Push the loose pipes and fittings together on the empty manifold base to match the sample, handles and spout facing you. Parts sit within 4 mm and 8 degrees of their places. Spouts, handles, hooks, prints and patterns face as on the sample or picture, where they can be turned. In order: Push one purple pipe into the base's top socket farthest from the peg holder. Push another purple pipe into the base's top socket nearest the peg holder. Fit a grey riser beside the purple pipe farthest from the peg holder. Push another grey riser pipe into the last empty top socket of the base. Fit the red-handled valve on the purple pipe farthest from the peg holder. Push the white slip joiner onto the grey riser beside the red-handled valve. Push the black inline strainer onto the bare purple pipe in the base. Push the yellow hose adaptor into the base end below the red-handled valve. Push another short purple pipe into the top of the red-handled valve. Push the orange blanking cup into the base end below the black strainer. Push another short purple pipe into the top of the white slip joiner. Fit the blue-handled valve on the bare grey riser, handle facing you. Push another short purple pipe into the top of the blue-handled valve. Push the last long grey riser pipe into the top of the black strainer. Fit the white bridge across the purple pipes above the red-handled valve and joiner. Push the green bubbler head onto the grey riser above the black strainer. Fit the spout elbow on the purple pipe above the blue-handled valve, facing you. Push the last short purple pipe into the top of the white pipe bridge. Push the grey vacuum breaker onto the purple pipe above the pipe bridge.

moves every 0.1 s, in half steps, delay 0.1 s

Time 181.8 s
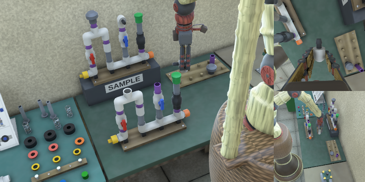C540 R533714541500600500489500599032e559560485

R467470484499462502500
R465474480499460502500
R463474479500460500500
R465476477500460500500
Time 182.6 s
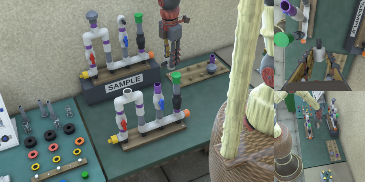C540 R518703533500600500438500578032e555554476

R474476467500460500500
R477474467500460500500
R478474465500460500500
R481476462499462502500
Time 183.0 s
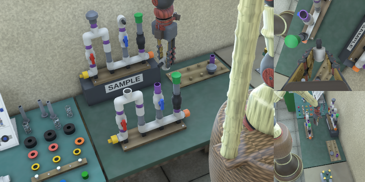C540 R512699527500600501418500558032e554551470

R482476460499462502500
R486474461500460500500
R487474459500460500500
R490476459500460500500
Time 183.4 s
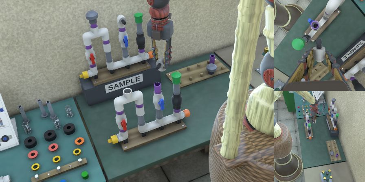C540 R509694519500600501405500533032e554547464

R491478457499462502500
R494480457499462502500
R492480455500460500500
R492484455500460500500
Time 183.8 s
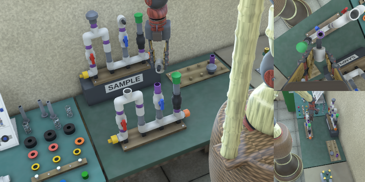C540 R506690510500600501400499505032e556544457

R492490453498460499500
R492502455497462500500
R493514458500462500500
R496528470500462500500
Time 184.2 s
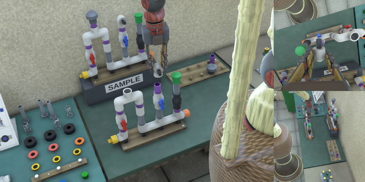C540 R504690501500600501403500478032e555543453

R498532482500466500500
R503524492499478502500
hold
hold
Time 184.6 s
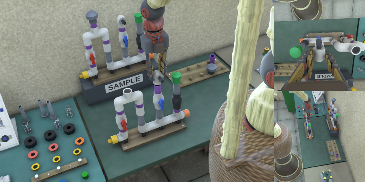C540 R503695499500600501408500461032e553545454

hold
hold
hold
R501506498500498500500
R498516499
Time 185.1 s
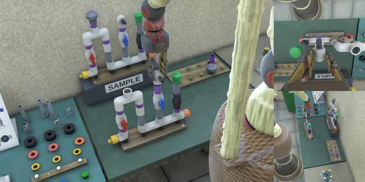C540 R503695499499600501408500462032e553545454

R501522498502498501500
R501520498
R505522496
R505532496
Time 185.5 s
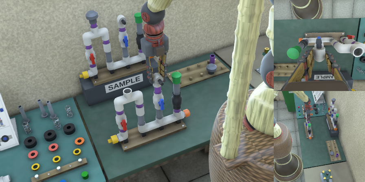C540 R503698499499600501408500460032e551546456

R508544496
R508552496
R509552494
hold
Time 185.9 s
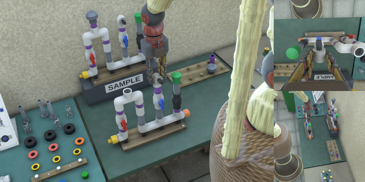C540 R503703499499600501408500460033e549549458

hold
hold
R504504498
R501500498498500499513
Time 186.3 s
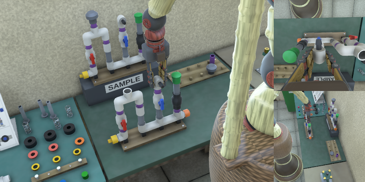C540 R503704499499600501408499460032e549549458

R500498500
hold
hold
hold
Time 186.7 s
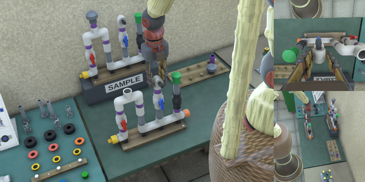C540 R503704499499600501408499460045e548549459

hold
hold
R504488498
R504476498
R504458498
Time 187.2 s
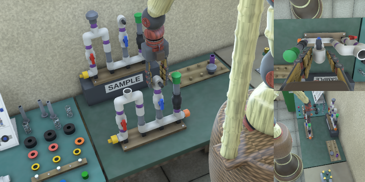C540 R503702499499600501408499460045e550548457

R504450498
R504452498
R506462499
R506478499
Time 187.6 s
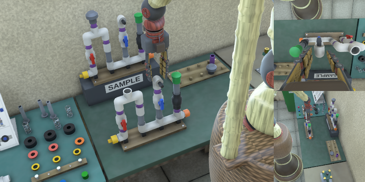C540 R503693499499600501408499460045e555544453

R503490500
hold
R501500498500500500460
R503500500500500500460
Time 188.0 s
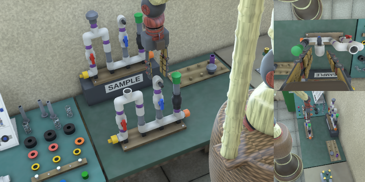C540 R503692499499600501408499460045e555543453

R503498500500500500460
hold
hold
R504500498500500500460
hold
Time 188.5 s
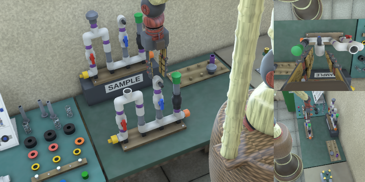C540 R503692499499600501408500460029e555543453

hold
hold
hold
hold
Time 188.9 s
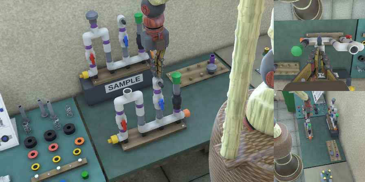C540 R503692499499600501408500460000e555544453

R503506500
R503514500
R504520498
R505520496
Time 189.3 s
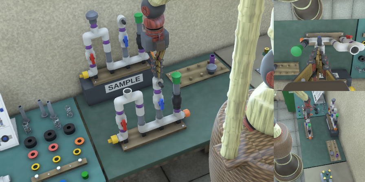C540 R503693499499600501408500460000e554544454

R506526495
R505530496
R505528496
hold
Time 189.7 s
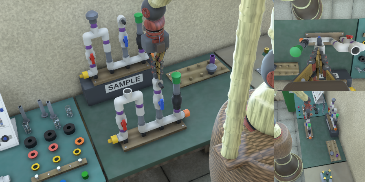C540 R503694499499600501408499460000e553545454

hold
R505510496
R504492501501502498540
R506466512501504498540
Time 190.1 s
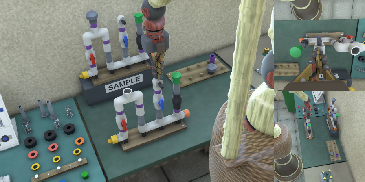C540 R503694499499600501408500461000e554545454

R516444526500508500540
R536454553502510501540
R553486577500514500540
R561516590500516500540
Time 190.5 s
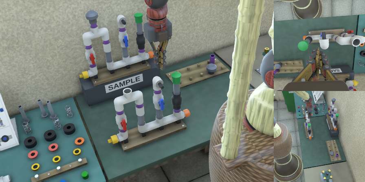C540 R509687509499600501405500467005e559542455

R560530592500516500540
R564538587501514498533
R562540586501514498500
R562544586503514500500
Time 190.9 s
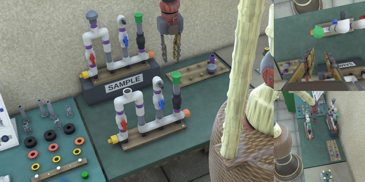C540 R522694527499600500403499477040e560547467

R562544586503516500500
R562544586501516498500
R559544586501516498500
R559546586503514500500
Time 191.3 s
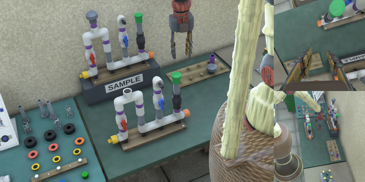C540 R534703545499600500401499488046e563555482

R562546586503514500500
R562544586503516500500
R561544587503516500500
R559544586503516500500
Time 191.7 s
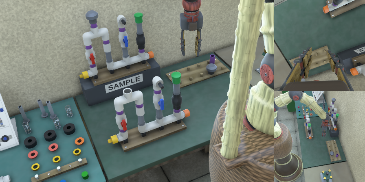C540 R546712562499600500400499499046e567565495

R560544584501514498500
R560544584501514498500
R559546586503516500500
R559546586503516500500
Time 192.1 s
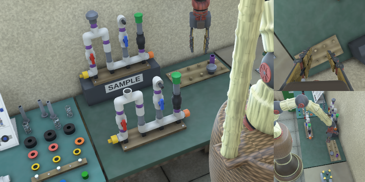C540 R559721580500600500400500509046e573577508

R557544585503516500500
R557544582503514500500
R552548579503514500500
R548550574503514500500
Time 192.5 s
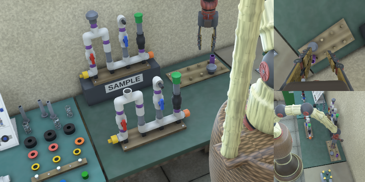C540 R570730597500600500402500520046e579591519

R546554567501514498500
R540556558501512498500
R534560549503512500500
R523558533503510500500
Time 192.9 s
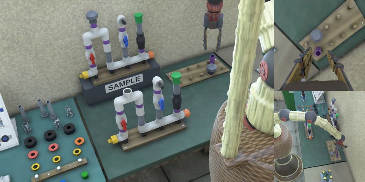C540 R579742609500600500404500528046e584608527

R512550518503508500500
R504530505
R500512500
hold
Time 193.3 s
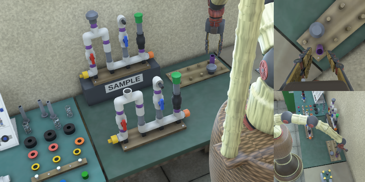C540 R581749612500600500405500532046e585615529

hold
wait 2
R498496496
hold
hold
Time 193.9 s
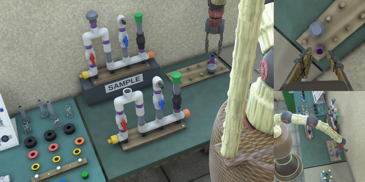C540 R581749612500600501405500532046e585615529

hold
R498510499
R500520497
R500534497
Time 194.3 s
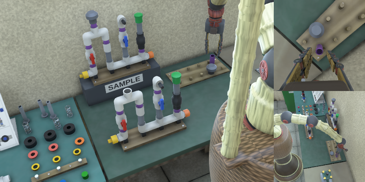C540 R581749612500600501405500532046e585615529

R501536498500500500487
R501536496
R500526497
R500516497
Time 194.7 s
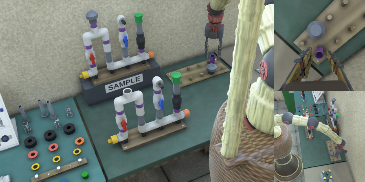C540 R581758612500600500405500532046e585622530

hold
hold
R500496497500500500467
hold
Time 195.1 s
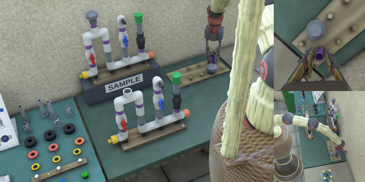C540 R581759612500600500405500532033e584623530

R500498497
hold
hold
hold
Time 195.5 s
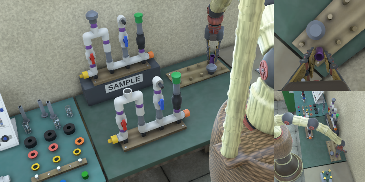C540 R581759612500600500405500532025e584623530

R500496497
R500480497
R500460497
R495436494
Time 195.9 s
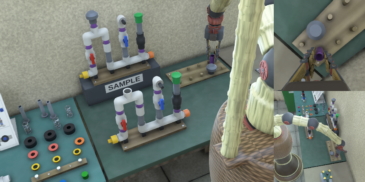C540 R581757611500600501405500532024e584620530

R487424481
R471418462
R454420443500500500500
R440428428
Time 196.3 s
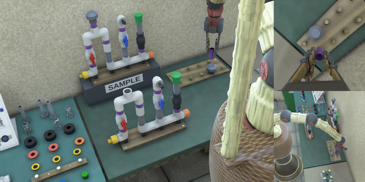C540 R578744608500600501405500532024e583608526

R436438420
R434448417
R433452415
R430454416
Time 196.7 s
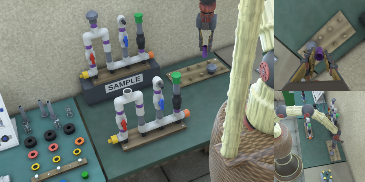C540 R564730591500600502405500532024e574586514

R431456414
R431456414497498500500
R431456414
R433456415
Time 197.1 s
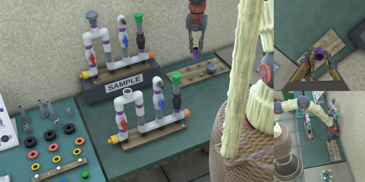C540 R549721575500600501405500531024e567574503

R433458415
R431458414
R431456414
R433456415
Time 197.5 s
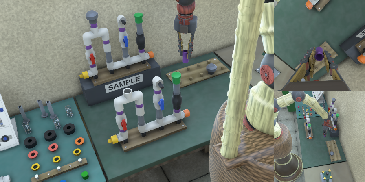C540 R535712558500600501405500531024e560564491

R433458415
R431458417
R431456417
R433456415
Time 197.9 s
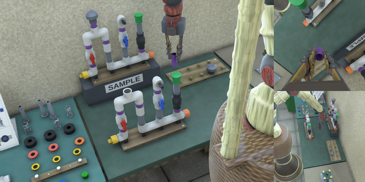C540 R520704541500600501405500531024e555556478

R433456415499498502500
R433458415
R433456415
R433456415
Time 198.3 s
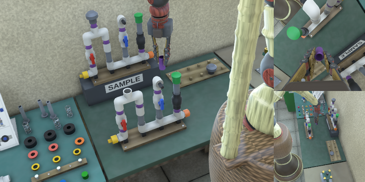C540 R506695524500600502405500531024e552550466

R431456417
R431458417
R433458418
R435464419
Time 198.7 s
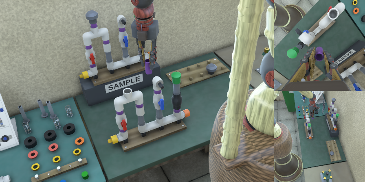C540 R492687508500600502405500531024e550546455

R436470420
R437484423
R442498430
R458518448
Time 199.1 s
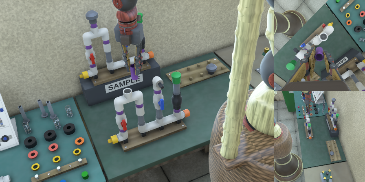C540 R479682492500600501405500531024e545545449

R476530468
R492526487
hold
R501498498
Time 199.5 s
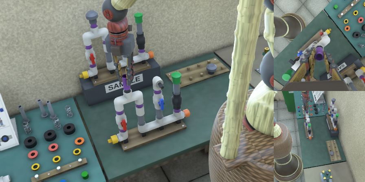C540 R474687487500600501405500530024e542547449

hold
hold
R503498500500498500500
R503504500
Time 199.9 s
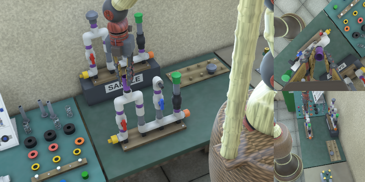C540 R473687486500600501405500530024e542547449

R503512500500500500500
R503518500
R503520500
R506522499
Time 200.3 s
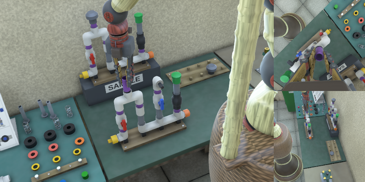C540 R473690487500600500405500530024e540549450

R507528497
R506538495
R505548493
R503536495
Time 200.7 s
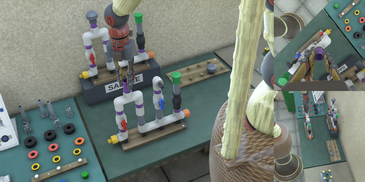C540 R474694487500600500405500530024e538551451

hold
hold
R504510498
R502498497500500500517
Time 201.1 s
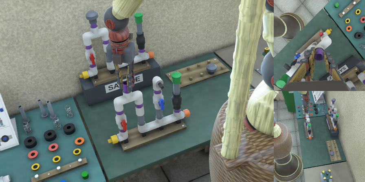C540 R473695487500600501405500530024e537551451

R502496497
hold
hold
hold
